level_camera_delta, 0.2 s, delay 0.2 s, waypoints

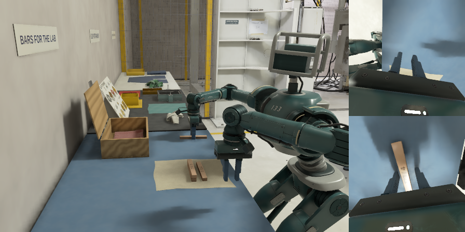R 101 548 1516, 0 100 0, -6 0 100, 42. L 184 451 854, -1 100 0, -100 -1 -9, 26. Base. Camera 563, 0 28 96, 100 0 0

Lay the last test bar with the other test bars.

R500500500500502500460 L500500500 B500500500
